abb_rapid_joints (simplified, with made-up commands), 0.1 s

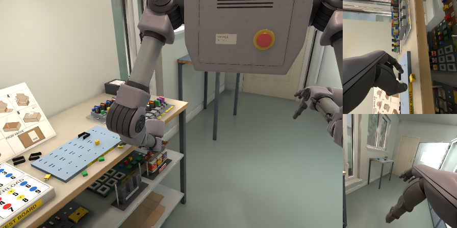R joints -46 11 139 17 -26 17, 316 -239 211, 45 38 -81, 89 -17 42, 96, tips 15 -12 123, 26 105 124, 5 106 125, -16 106 122, -40 102 103. L joints -40 12 90 -72 -61 69, 155 494 43, -24 75 -62, -87 -45 -20, 16, tips 15 -25 125, 22 -68 125, 5 -43 75, -11 -40 66, -27 -38 59. Torso joints 641. Base. Camera -742 -9 655, 86 25 -44, 27 -96 -3
T_ROB_R: MoveAbsJ [-45.8,11.4,138.7,17.2,-25.9,17.0], v10, fine, tool0;
T_ROB_R: g_MoveTo 96.0;
T_ROB_R: Set_thumb [15.0,-12.1,123.1];
T_ROB_R: Set_index [25.9,105.5,124.4];
T_ROB_R: Set_middle [5.0,106.4,125.3];
T_ROB_R: Set_ring [-16.1,106.2,121.7];
T_ROB_R: Set_little [-39.7,102.0,103.2];
T_ROB_L: MoveAbsJ [-40.0,12.5,90.3,-72.5,-60.6,69.1], v10, fine, tool0;
T_ROB_L: g_MoveTo 16.3;
T_ROB_L: Set_thumb [14.9,-24.5,124.7];
T_ROB_L: Set_index [22.4,-68.2,125.4];
T_ROB_L: Set_middle [5.0,-43.5,74.5];
T_ROB_L: Set_ring [-11.3,-40.1,66.0];
T_ROB_L: Set_little [-27.0,-37.6,59.5];
Set_torso [641.2];
Set_base [0.0,0.0,0.0];

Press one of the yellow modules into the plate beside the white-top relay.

T_ROB_R: Set_index [25.9,105.4,124.4];
T_ROB_R: Set_ring [-16.1,106.2,121.8];
T_ROB_L: MoveAbsJ [-38.2,12.0,85.2,-75.0,-58.9,72.6], v300, fine, tool0;
T_ROB_L: g_MoveTo 16.2;
T_ROB_L: Set_thumb [15.0,-24.4,124.3];
T_ROB_L: Set_index [22.6,-68.4,125.5];
T_ROB_L: Set_middle [5.0,-43.5,75.0];
T_ROB_L: Set_ring [-11.3,-39.8,66.2];
T_ROB_L: Set_little [-27.0,-37.9,59.7];
